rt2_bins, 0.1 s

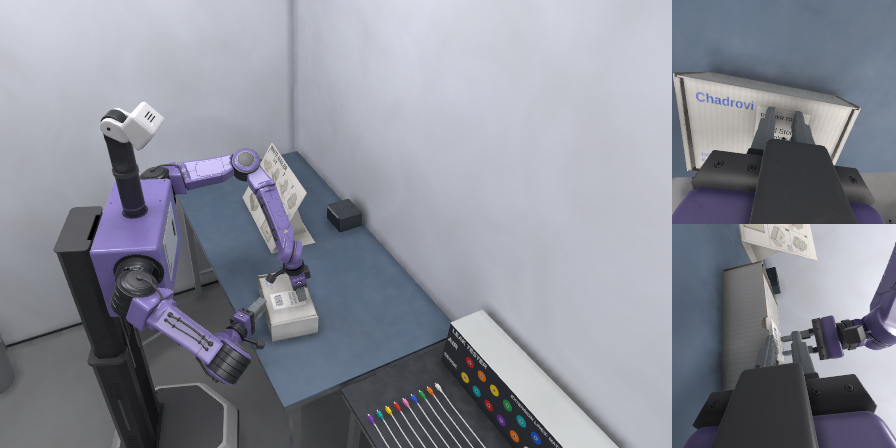R 379 18 902, 59 80 0, 0 0 100, 23. L 516 62 894, 17 3 -99, 16 -99 0, 26. Base. Camera 396 -1242 2222, 14 78 -61, 99 -14 4

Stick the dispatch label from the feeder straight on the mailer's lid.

0 122 115 130 128 128 128 185 121 127 128 128 128 128 184 128 128 128
